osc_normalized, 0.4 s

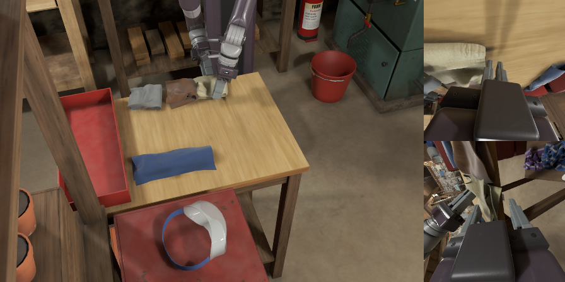R 385 -232 806, 88 1 -47, -47 -1 -88, 64. L 523 -234 830, 20 -35 -91, 95 -16 27, 10. Base. Camera 1676 -502 1874, -66 14 -74, 24 97 -3

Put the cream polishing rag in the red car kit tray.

[0.071, 0.014, 0.001, 0.004, -0.045, -0.011, -0.35, -0.014, 0.008, -0.035, 0.013, 0.018, 0.004, 0.85, 0.000, 0.000, 0.000]
